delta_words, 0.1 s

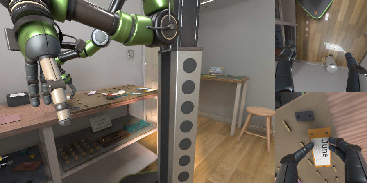R -463 223 864, 0 100 0, -92 0 -39, 39, tips 0 -29 145, 12 28 147, -12 28 147. L -168 81 252, 0 100 0, 71 0 -70, 126, tips 0 75 145, 12 -74 147, -12 -74 147. Base. Camera 295, -1 22 98, 100 3 0

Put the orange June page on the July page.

R up 7 near 19 tipnear 1 cw 11 tipleft 2 close 15t500510497i500492498m500491497 L right 0 tipaway 0 B500500500
